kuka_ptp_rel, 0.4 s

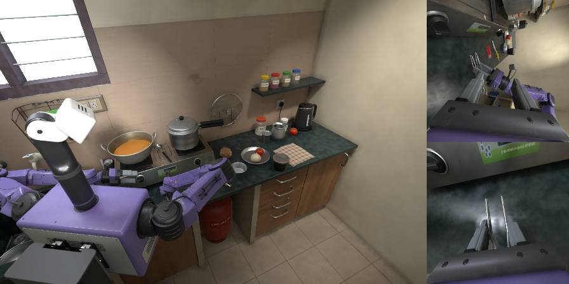R joints 93 34 56 112 29 43 63, 491 -36 58, 44 38 -82, 56 -82 -8, 39. L joints 118 76 37 135 11 -1 139, 438 107 222, 46 -80 -37, -8 -46 89, 62. Torso joints 816. Base. Camera -312 -466 974, 82 14 -55, 13 -99 -5

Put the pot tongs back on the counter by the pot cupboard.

R: PTP_REL {A1 -2.11, A2 10.23, A3 3.16, A4 0.03, A5 24.37, A6 -20.44, A7 -0.82}
R: GRIP(28.8)
L: PTP_REL {A1 -30.25, A2 -12.21, A3 29.91, A4 -6.54, A5 -9.87, A6 12.66, A7 3.62}
